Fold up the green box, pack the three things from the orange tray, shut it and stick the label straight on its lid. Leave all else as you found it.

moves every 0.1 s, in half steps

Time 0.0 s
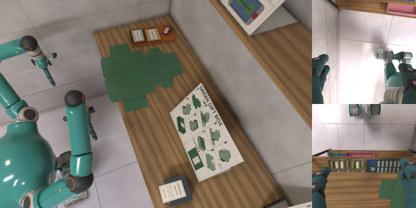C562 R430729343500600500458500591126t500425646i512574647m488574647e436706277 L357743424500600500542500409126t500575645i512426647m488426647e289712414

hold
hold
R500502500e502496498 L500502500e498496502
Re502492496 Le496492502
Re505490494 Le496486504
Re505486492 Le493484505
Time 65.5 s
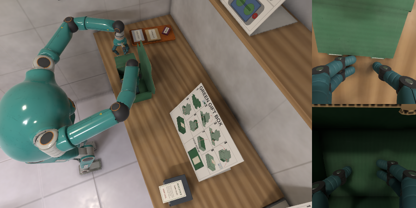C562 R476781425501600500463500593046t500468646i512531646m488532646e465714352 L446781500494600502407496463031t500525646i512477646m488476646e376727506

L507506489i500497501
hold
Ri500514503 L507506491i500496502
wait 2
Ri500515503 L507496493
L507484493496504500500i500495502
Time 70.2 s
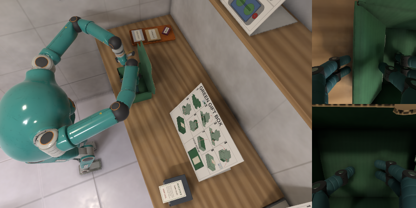C562 R476781425501600500463501593036t500474644i512527645m488528645e465714352 L463773455523597491530484406051t500536645i512467646m488467647e387722501

L499516510520498506500t500494499i500504499m500504499
L499524512514498505500t500494499i500504499m500504499
L499530514i500504500m500504500
L499524510t500496500i500503500m500504500
Lt500496500i500504500m500504500
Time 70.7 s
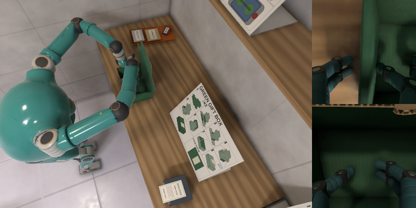C562 R476781425501600500463501593036t500474644i512527645m488528645e465714352 L462779457520598500531493405040t500530644i512472646m488473646e389723500

Lt500494500i500504500m500504500
Lt500493499i500505499m500504499
Lt500492498i500505499m500505499
Lt500491498i500505499m500506499
Lt500490498i500505499
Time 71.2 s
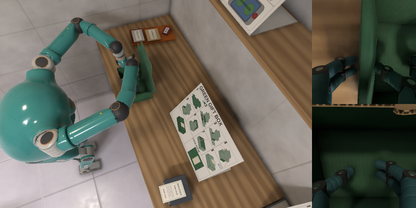C562 R476781425501600500463501593036t500474644i512527645m488528645e465714352 L462779457520598499531493405031t500527644i512479645m488479645e389723500

Lt500489498i500505500m500505500
Lt500488497i500505499m500505499
Lt500488497i500505499m500505499
Lt500487496i500506498m500506498
L501502506500500500500t500486496i500506499
L501496508492500497500t500485495i500507498m500507498
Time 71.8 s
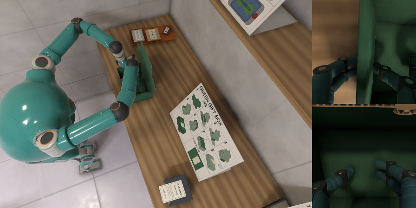C562 R476781425501600500463501593036t500474644i512527645m488528645e465714352 L462779457520598499531493405023t500523645i512483645m488483645e389723500

L501488508482502494500t500484495i500507498
L501484508478502494500t500483494i500509497m500509497
L501482508480502494500t500482494i500510497m500510497
L501484506488500495500t500482493i500511496m500511496
L503490506494500497500t500481493i500512496m500512496
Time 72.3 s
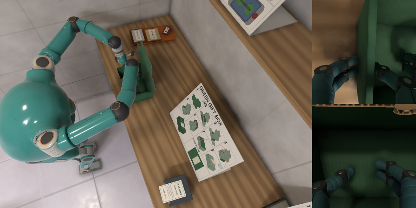C562 R476781425501600500463501593036t500474644i512527645m488528645e465714352 L461777457524596484529477407020t500521645i512484645m488484645e383724504

L504490504t500480492i500513496m500513496
L504492504502500498500i500513495m500514495
L504502502514498503500t500478491i500514495m500515495
L504510500524496506500t500478490i500515494m500515494
L504510502520498506500
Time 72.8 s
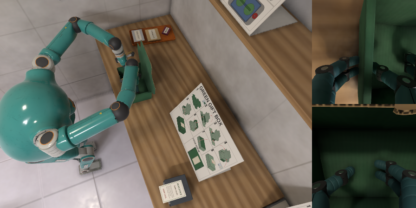C562 R476781425501600500463501593036t500474644i512527645m488528645e465714352 L461777457523597493530486406017t500519644i512485645m488485645e386723502

Lt500478490i500517493m500517493
hold
hold
hold
L502508504498500500500
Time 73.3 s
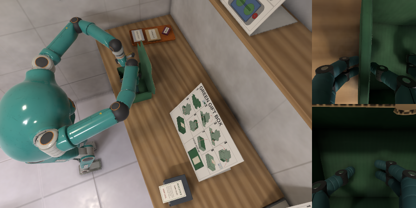C562 R476781425501600500463501593036t500474644i512527645m488528645e465714352 L461777457522598496530489405016t500518644i512485645m488485645e388723501

L501504506488500497500
L501498506476502494500
L501492506467504491500
L502486504465504491500i500517492m500517492
L504484500477502492500t500486494i500517492m500518492
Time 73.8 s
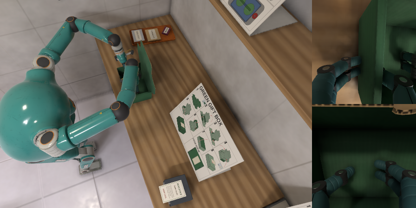C562 R475781425501600500463501593036t500474644i512527645m488528645e465714352 L461777458527593474528467410006t500511642i512488645m488488645e379725505

hold
hold
Lt500484492i500518492m500519492
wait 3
L504492496504500500500
L505502494527498509500e536484485
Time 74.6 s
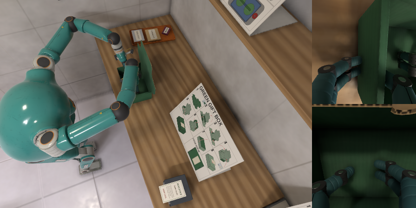C562 R476781425501600500463501593036t500474644i512526645m488528645e465714352 L461776458528592473527465410006t500511643i512489645m488488645e378726506

L505512490549496515500
L505510492539496510500t500483492i500518492m500519491
hold
hold
hold
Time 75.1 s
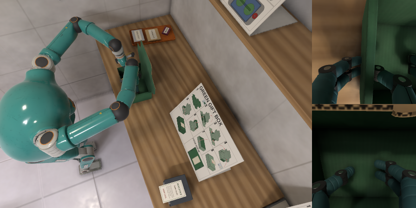C562 R476781425501600500463501593036t500474644i512527645m488528645e465714352 L461777458522597496531489405004t500510643i512489645m488489645e387723501

hold
L504510496504500502500t500490496i500513495m500513495
L505512494508500503500t500498499i500503499m500503499
Lt500501500i500499500m500499500
L504512496502500502500t500503501i500498500m500498500
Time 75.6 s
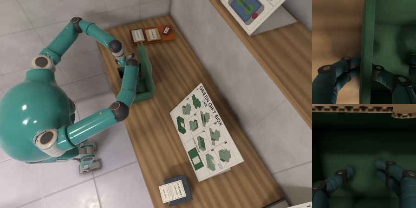C562 R476781425501600500463501593036t500474644i512527645m488528645e465714352 L461778458521598500531493405006t500510643i512487646m488487646e389723501

Lt500504501i500498500m500498500
Lt500505500i500497499m500497499
hold
hold
L502484502t500499500
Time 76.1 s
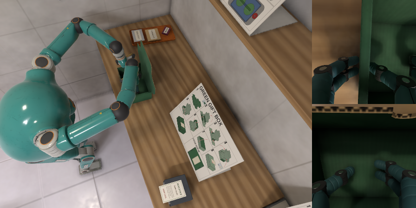C562 R476781425501600500463501593036t500474644i512527645m488528645e465714352 L462779457521598500531493405016t500516643i512483645m488483645e389723500

L502462502t500505502i500497501m500497501
L502442504504498502500t500501501i500500501m500500501
L501434506506498503500t500504502i500498502m500499502
L502434504504500502500t500497500i500501500m500501500
L502442504502500502500t500492497i500506498m500506498
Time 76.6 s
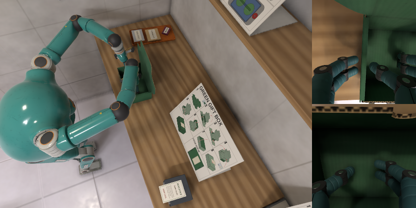C562 R476781425501600500463501593036t500474644i512527645m488528645e465714352 L461763458520598502531496405020t500519645i512482646m488482646e390717499

L499462512506500503500t500501500i500500501m500499500
L496482520508500503500t500504501i500498501m500498501
L498502520
L501516512
L501524506t500501501e494500503
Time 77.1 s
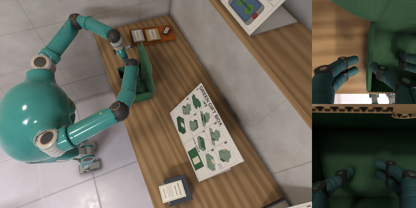C562 R476781425501600500463501593036t500474644i512527645m488528645e465714352 L460759461518598506532500405021t500519645i512482647m488482646e389715499

L502526502
L502522500
L502526502
Lt500502501
Lt500503502
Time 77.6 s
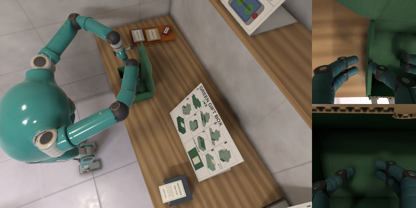C562 R476781425501600500463501593036t500474644i512527645m488528645e465714352 L460762461520598505531499405019t500517644i512481647m488482646e388715500

Lt500504502
hold
Lt500505503
hold
R505526490496502502500 L501518506t500508503i500498500m500497500
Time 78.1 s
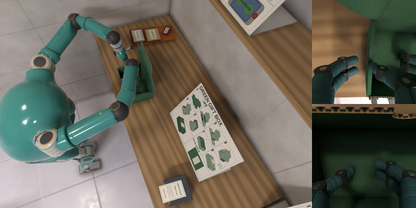C562 R476781425501600500463501593036t500474644i512527645m488528645e465714352 L460762461520598505531498405019t500518644i512481647m488482646e388715500

R516508479496508502500t500494502i500504502m500503502 L501504508t500509503
R525484470496512500500t500492501i500506501m500504501 L501484510t500512503i500495500m500495500
R517448473501508494500t500490501i500507501m500506501 L501458514t500515502i500492500m500492500
R491414485507502491500t500492500 L490440523500494504500t500506500i500496500m500496500
R475402484507500487500i500505500e491434463 L460450559495468512500t500507498i500489500m500490500
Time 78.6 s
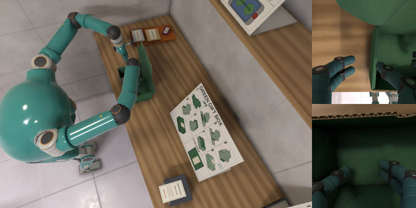C562 R478771420504600502468500595055t500463646i512535647m488536647e466708345 L460754465517598506533500406041t500532647i512475647m488474647e387712500

R474404477505500484500m500502500e488432461 L435472592488444519500t500511498i500483500m500483500
R479422464503500484500e490444453 L426484608486432521500t500519499i500476500m500476500
R487444449503504488500t500505500i500495500m500495500e495458441 L428490608490428519500t500519500i500478500m500478500
R487468428504520498500t500512500i500488500m500488500 L430498604495426512500t500513500
R484482416505534507500t500512500i500488500m500488500 L432504604502424504500
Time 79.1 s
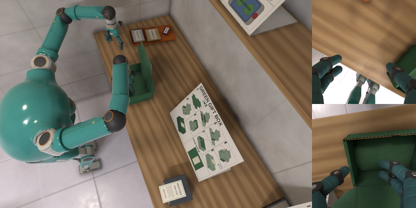C562 R473752408516599506474498597051t500466646i512534647m488533647e464694330 L440749492500600500582500443087t500553646i512449647m488449647e370710505

R480490410507540511500t500508500i500493500m500493500 L430508606504422500500
R480490410507540511500t500508498i500494499m500493498 L432508606504424500500
R480490410505540511500t500504500i500496500m500496500e486490408 L432508604506424501500
R480490410505540511500t500507498i500494499m500493498e481492408 L432508606506422501500
R480490412507540509500t500515495i500488497m500488497e477500407 L434506604504424500500
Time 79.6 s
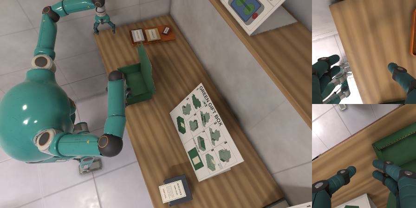C562 R468749383510599508513491599029t500477645i512523646m488523646e462692304 L421751521498600503599501514091t500555646i512446647m488447647e351710507

R480490410507540509500t500504499i500497499m500497499e471504407 L439508595504430502500
R480490410505540511500t500495502i500502501m500503501e464506408 L463504555504460502500
R483492420505536511500e463508420 L488502517502488500500
R490496453503522506500
Rm500502501
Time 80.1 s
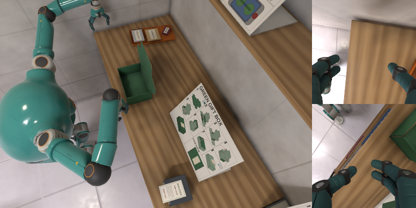C562 R463746362506599512545487588027t500477645i512522646m488521646e454694281 L412751534496600504589502546091t500555646i512446647m488447647e346710507

L502502500
hold
hold
hold
R500500500 L500500498
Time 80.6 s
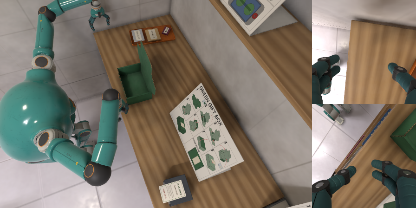C562 R463746362505599511545487588029t500477645i512522646m488523647e454694281 L412751534496600504589502546091t500555646i512446647m488447647e346710507

R498498500 L500498496
hold
hold
hold
B502501498
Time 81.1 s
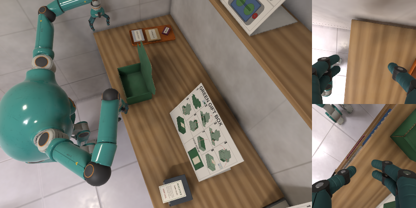C562 R463746362505599511545487588029t500477645i512522646m488523647e454694281 L412751533496600504589502545091t500555646i512446647m488447647e346710507

B511506488
B524514474
B536521461
B544525453
B547525450
